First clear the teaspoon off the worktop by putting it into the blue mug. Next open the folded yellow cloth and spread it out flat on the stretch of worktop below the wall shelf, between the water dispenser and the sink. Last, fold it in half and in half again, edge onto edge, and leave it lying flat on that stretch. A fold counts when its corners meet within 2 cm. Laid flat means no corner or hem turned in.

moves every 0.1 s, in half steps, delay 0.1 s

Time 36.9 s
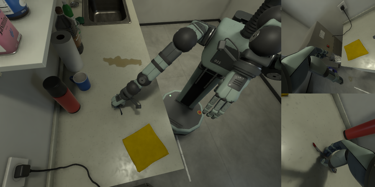C561 R481684333507598517404511473018t513524604i520555605m505555605r492534556e550587359 L564595298501600501556499583081t513510603i518411604m503411605r489410602e645552338

R501498502498500501500t500504500i500498500m500497500
R501498504t500505500i500496500m500495500
Rt500505500
Rt500505500i500496500m500495500
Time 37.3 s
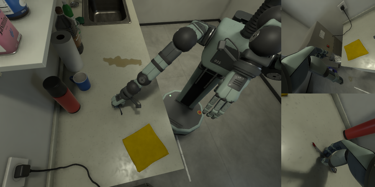C561 R481684333506599516404510473011t513528605i520552605m505551605r492534556e550587359 L564595298501600501556499583081t513510603i518411604m503411605r489410602e645552338

Rt500505500i500496500m500495500
Rt500505500i500496500m500495500
Rt500502500i500496500
Rt500500499i500496500m500500499
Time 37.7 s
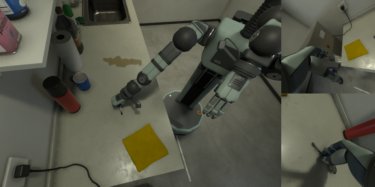C561 R481684333506599516404510473003t513531605i520548605m505547606r492534556e550587359 L564595298501600501556499583081t513510603i518411604m503411605r489410602e645552338

R502500500t500504499i500500499m500498499
Rt500509497i500499499m500497498r500500499
Rt501511497m500496499r500500497
Rt501509497i499498499
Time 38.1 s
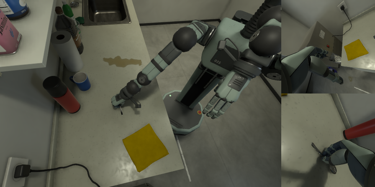C561 R481684333506599516404510473002t513532605i520547605m505546605r492534555e550587359 L564595298501600501556499583081t513510603i518411604m503411605r489410602e645552338

Ri499497499
Rm499495498r500500498
Rr500500498
hold
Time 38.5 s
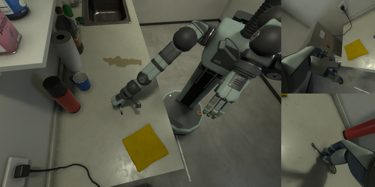C561 R481684333506599516404510473000t513535604i519546604m505545605r492534552e550587359 L564595298501600501556499583081t513510603i518411604m503411605r489410602e645552338

Rm500498499r500500498
hold
R502498500r500501498
hold
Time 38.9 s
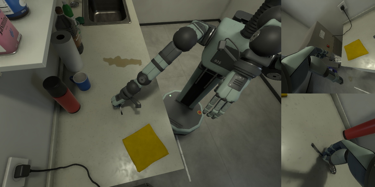C561 R481684333506599516404510473000t513536603i519545604m505544605r492534550e550587360 L564595298501600501556499583081t513510603i518411604m503411605r489410602e645552338

hold
Rr500501499
R502498500
hold
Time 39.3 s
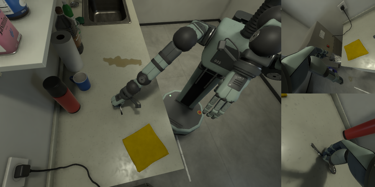C561 R481684333506599516404510473000t513537603i519545604m505544605r492535548e550587360 L564595298501600501556499583081t513510603i518411604m503411605r489410602e645552338

hold
hold
hold
Rt500502499i500501500m500499499r500500501
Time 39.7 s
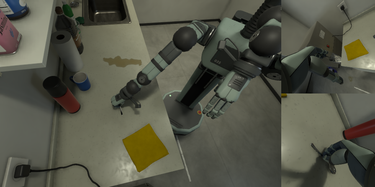C561 R481684333506599516404510473000t513537603i519545604m505544605r492536548e550587360 L564595298501600501556499583081t513510603i518411604m503411605r489410602e645552338

Rt500495501i501505501m500505500r500499503
Rt500488501i501509501m501510500r500498506
Rt500487501i500508501m500511501r500498506
Rt500488501m500507501
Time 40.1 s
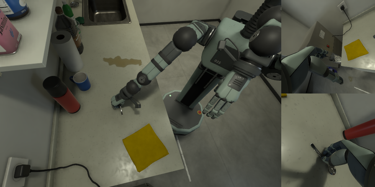C561 R481684333506599516404510473009t513530604i520552605m505551605r492534552e550587360 L564595298501600501556499583081t513510603i518411604m503411605r489410602e645552338

Rt500495500r500500502
Ri500501500
hold
R504488499
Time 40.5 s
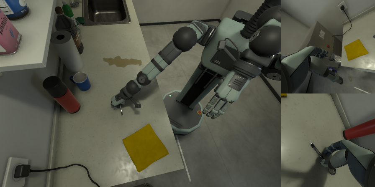C561 R481684333506599516404510473020t513523604i520555605m505556605r492534555e550587360 L564595298501600501556499583081t513510603i518411604m503411605r489410602e645552338

R507474498
R512474486493500504500
R516486469482500508500
R518498463480500507500
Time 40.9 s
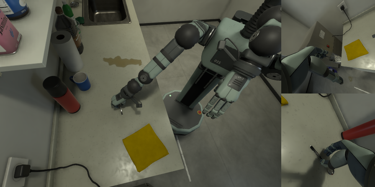C561 R482680331504599512404507473020t513523604i520555605m505556605r492534555e552584360 L564595298501600501556499583081t513510603i518411604m503411605r489410602e645552338

R517502467482502506500
R512502478486502505500
hold
hold
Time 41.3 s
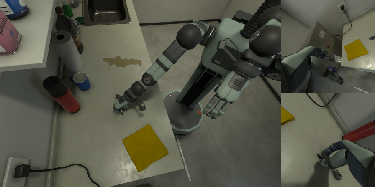C561 R484681324500600500404500473020t513523604i520555605m505556605r492534555e553584359 L564595298501600501556499583081t513510603i518411604m503411605r489410602e645552338

hold
hold
hold
hold
